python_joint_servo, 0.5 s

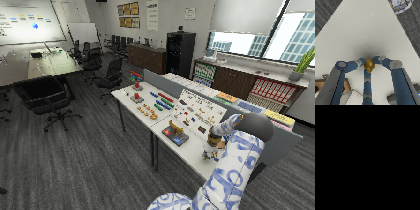R joints 61 45 22 105 -30 35 -65, 389 -323 32, -1 -2 -100, 71 71 -2, 22, tips 0 -15 146, 19 11 146, -18 10 146. Torso joints 538. Base. Camera 25 128 800, 79 -21 -58, -26 -97 0
arm.servo_j([1.059, 0.791, 0.381, 1.836, -0.527, 0.603, -1.127])
arm.gripper.move(0.022)
arm.move_thumb(0.000, -0.015, 0.146)
arm.move_index(0.019, 0.011, 0.146)
arm.move_middle(-0.018, 0.010, 0.146)
torso.move(0.538)
base.move(0.000, 0.000, 0.000)

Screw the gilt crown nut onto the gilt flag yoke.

arm.servo_j([1.071, 0.690, 0.569, 1.741, -0.509, 0.844, -1.441])
arm.gripper.move(0.007)
arm.move_thumb(0.000, -0.005, 0.141)
arm.move_index(0.005, 0.003, 0.139)
arm.move_middle(-0.005, 0.004, 0.140)
